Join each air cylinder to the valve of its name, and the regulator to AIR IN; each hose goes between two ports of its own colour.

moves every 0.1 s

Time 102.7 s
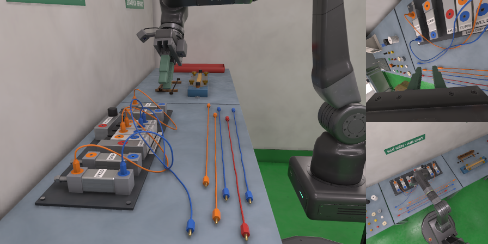C521 R488542434490580441526560576024e583469457

R513500459496512487500
R512500459496512487500
R513501460496513488500
R513501460496513488500
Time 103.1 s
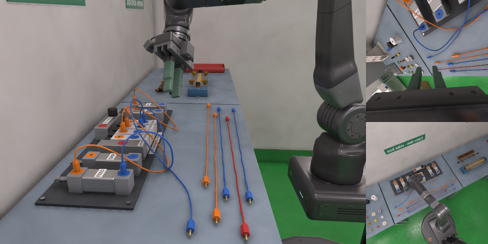C521 R493543416494578438551556565024e586468452

R513501460496512488500
R511504462495512488500
R510507466495513487500
R510512470496513487500
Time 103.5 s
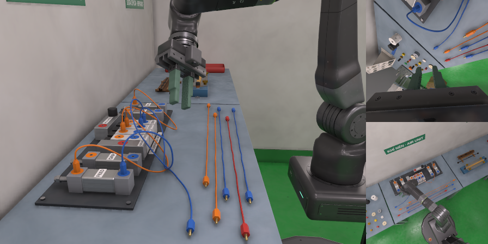C521 R498544401496575434570549552024e588468449

R509517473496513488500
R508522478496513488500
R507526482496513488500
R506531486496512488500
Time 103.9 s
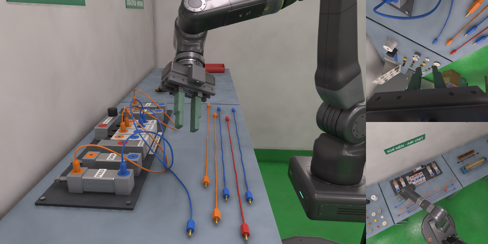C521 R501555388496572430589534530024e585469446

R505536490496512488500
R504538492496513487500
R504539492496513487500
R503538493496513488500
